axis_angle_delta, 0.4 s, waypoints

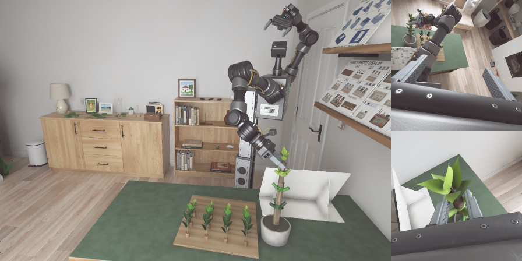R 197 -749 1181, 79 -3 -61, -3 -100 1, 31. L 29 -175 1772, -32 -74 -59, -93 13 35, 110. Base. Camera 248 -1785 1627, -39 87 -29, 91 41 1

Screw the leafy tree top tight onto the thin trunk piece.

right position: 0.0 -0.2 -0.2; rotation: 0.00 0.00 1.00 46.3
left position: 0.0 0.0 0.0; rotation: 0.94 0.20 -0.29 0.1
base: 0.0 0.0 0.0
